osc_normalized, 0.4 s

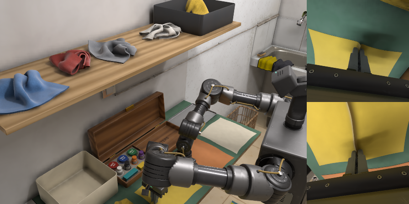R 455 68 14, 0 0 -100, 98 -21 0, 3. L 502 270 14, 0 0 -100, 98 -21 0, 3. Base. Camera 81 1042 1060, 42 -75 -52, -87 -49 0

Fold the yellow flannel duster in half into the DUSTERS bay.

[-0.002, 0.003, 0.012, 0.000, 0.000, 0.000, 0.96, 0.002, 0.001, 0.012, 0.002, -0.005, 0.001, 0.96, 0.000, 0.000, 0.000]
